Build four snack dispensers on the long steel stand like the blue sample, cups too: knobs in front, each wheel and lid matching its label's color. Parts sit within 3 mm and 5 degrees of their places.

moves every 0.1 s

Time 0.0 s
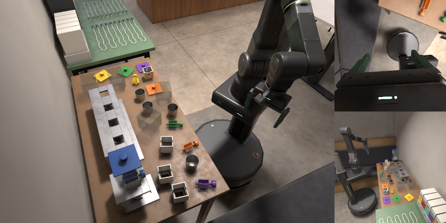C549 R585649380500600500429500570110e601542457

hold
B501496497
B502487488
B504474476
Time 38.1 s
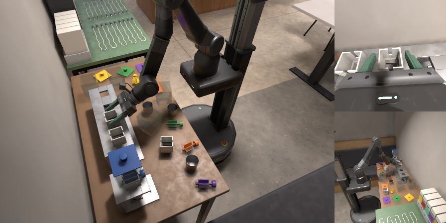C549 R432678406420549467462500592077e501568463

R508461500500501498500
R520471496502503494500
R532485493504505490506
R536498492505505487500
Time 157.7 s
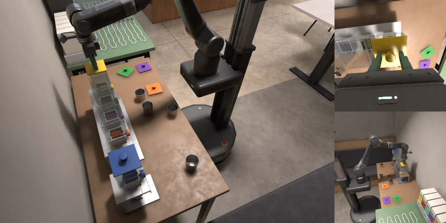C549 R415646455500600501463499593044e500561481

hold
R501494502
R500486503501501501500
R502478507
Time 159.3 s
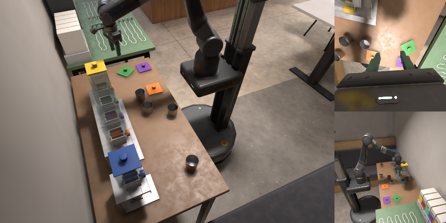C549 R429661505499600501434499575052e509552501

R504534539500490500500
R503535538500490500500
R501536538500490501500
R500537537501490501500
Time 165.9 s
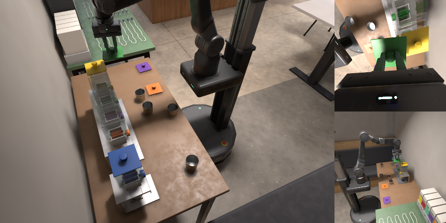C549 R437629458499600500402499479024e521549490

R483487453500490500500
R481496453499491500500
R480507456499493500500
R484520466499495500500
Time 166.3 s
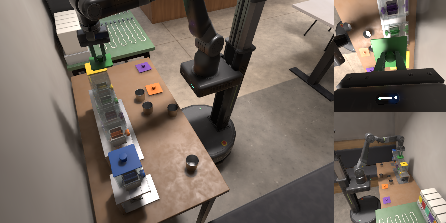C549 R428627438499600500406500466024e511556478

R489529478499497501500
R495527490499498501500
R499520498
R500510501500500500500
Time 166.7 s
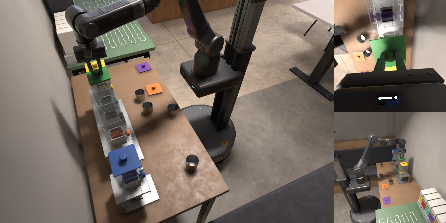C549 R425639431499600499407499462024e506561473

hold
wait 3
R501499501
R501499502
hold
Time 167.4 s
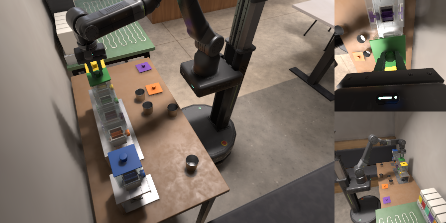C549 R425639431499600500407499463024e506561473

R501499502
hold
hold
R501502499500502503500
R501504498500503505500
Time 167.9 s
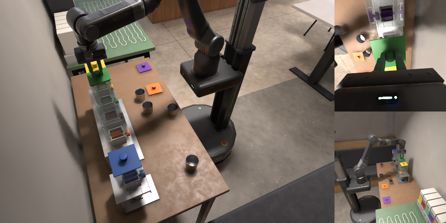C549 R424640431498600500407498464024e506560473

R501505499500502504500
R500506501
R501507501
R501507501
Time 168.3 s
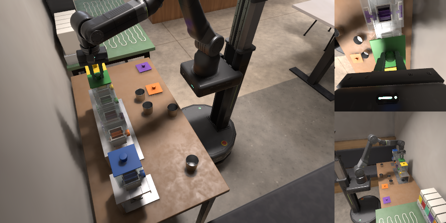C549 R425643431494600500406495466024e507560473

R501506501
R501505501
hold
hold
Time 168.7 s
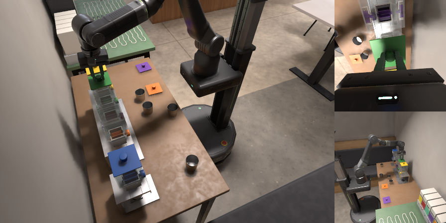C549 R425645431494600500406494466024e507560473

R501500501500500500520
hold
hold
hold
hold
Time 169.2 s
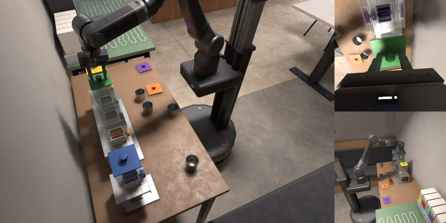C549 R425645431494600500406494466044e507560473

hold
R501498501
R500489502
R501480504499501501500
R505477511
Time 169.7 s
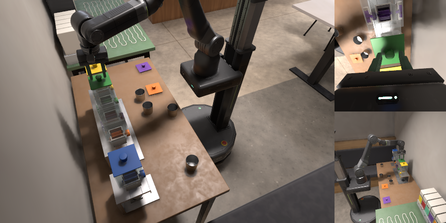C549 R425641432493600499406494466044e508559474

R510479520500500500508
R515489533
R520501543
R522509548500499500500
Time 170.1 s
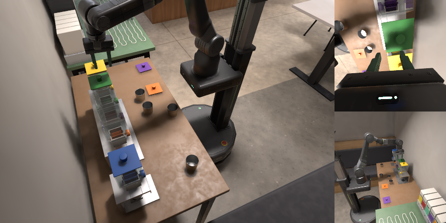C549 R431637445493600499406493466052e515553482

R521513549
R520517549500499499500
R519519549
R518520549501499499500
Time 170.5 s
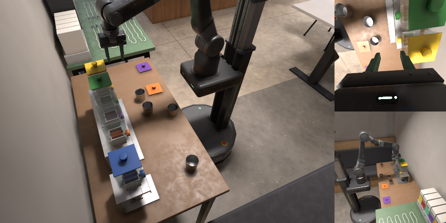C549 R439644466494600498407494465052e523548493

R518521548501499499500
R517522547501499499500
R516523547
R515524547500499500500
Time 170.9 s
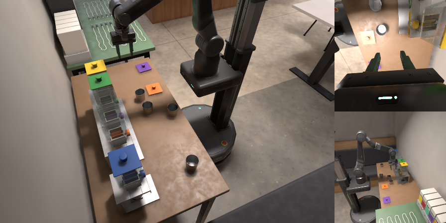C549 R446654486496600499407496463052e526546499

R514524547500498499500
R514525547
R513527547501499499500
R511528546
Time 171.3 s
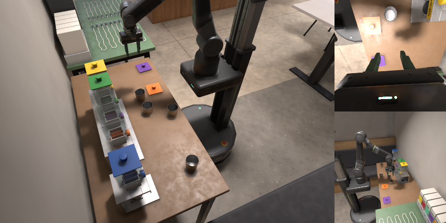C549 R452665507497600498408497461052e524546504

R510529546501499500500
R509530545501499500500
R507530545501499499500
R506532544501499499500
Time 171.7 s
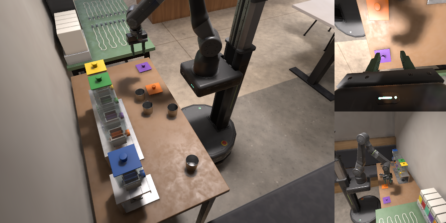C549 R456677524498600499408497460052e515549511

R505534543501499499500
R503536541
R501538538501499500500
R499539532
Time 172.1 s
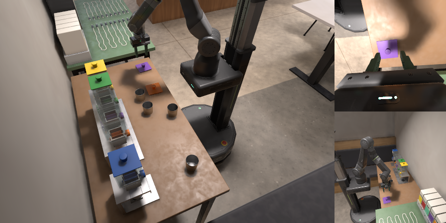C549 R457694545499600499409499459052e500557521

R498538526501499500500
R499531516
R500522507
R500510502
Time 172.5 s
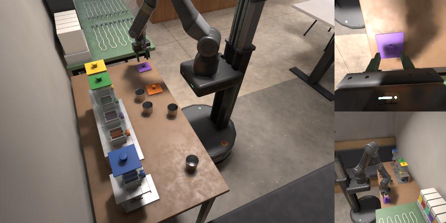C549 R457708553499600499409499458052e489566528

hold
hold
hold
R501500499
hold
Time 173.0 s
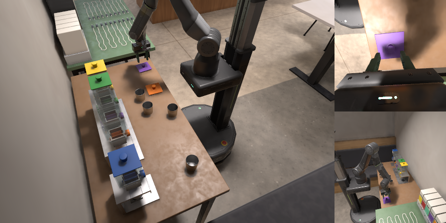C549 R456709553499600499409499458052e488567528

R501502498
R501507497
R501514496
R501519497
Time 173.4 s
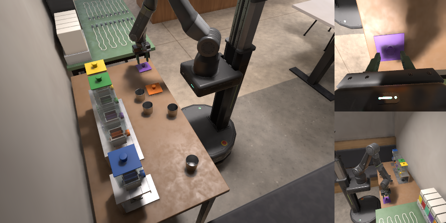C549 R456712552499600500409499458052e485569528

R501520498
R501516499
R501509500
R501503500
